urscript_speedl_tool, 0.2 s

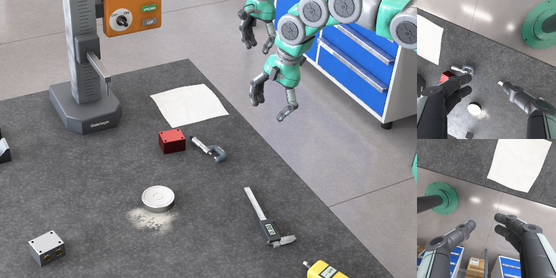R 171 922 1678, 1 100 0, -72 1 69, 32, tips 0 -28 146, 12 22 147, -12 22 147. L 181 922 1368, -19 98 8, 70 19 -68, 53, tips 0 37 145, 12 -34 146, -12 -34 146. Camera 1115, 2 60 80, 100 -4 0

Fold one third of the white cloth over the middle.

speedl(in_tool([0.076, 0.071, 0.070, -0.04, 0.02, 1.20]), a=5) # right
rq_move(204) # right
set_thumb([0.000, 0.033, 0.000]) # right
set_index([0.000, -0.001, 0.000]) # right
set_middle([0.000, -0.001, 0.000]) # right
speedl(in_tool([0.038, -0.068, 0.055, 0.10, -0.04, 1.24]), a=5) # left
rq_move(142) # left
set_thumb([0.000, 0.000, 0.000]) # left
set_index([0.000, 0.000, 0.000]) # left
set_middle([0.000, 0.000, 0.000]) # left
